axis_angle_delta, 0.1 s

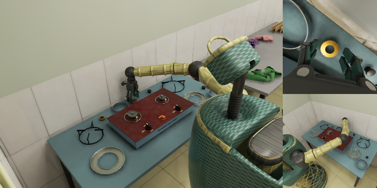R 952 -107 39, 0 0 -100, 37 -93 0, 74. Base. Camera -328 695 1080, 68 -47 -56, -60 -80 -6

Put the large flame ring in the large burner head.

position: -0.1 0.1 -1.1
base: 0.0 0.0 0.0
